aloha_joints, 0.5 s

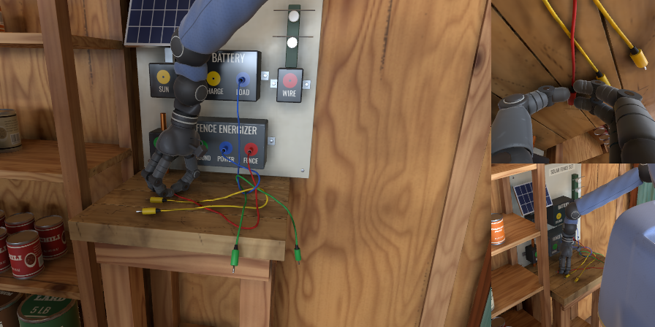R joints 98 13 -121 93 -48 13 3, 742 88 776, -10 22 -97, -97 20 14, 5, tips 0 -17 159, 15 10 160, -15 12 160. Torso joints 675. Camera 160 -465 1093, 83 48 -29, 50 -86 2
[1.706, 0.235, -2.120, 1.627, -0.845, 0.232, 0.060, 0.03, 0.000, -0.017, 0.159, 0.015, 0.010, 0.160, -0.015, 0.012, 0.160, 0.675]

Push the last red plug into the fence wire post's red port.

[1.728, 0.237, -2.128, 1.642, -0.837, 0.237, 0.082, 0.00, 0.000, -0.007, 0.153, 0.015, 0.004, 0.157, -0.015, 0.004, 0.156, 0.674]
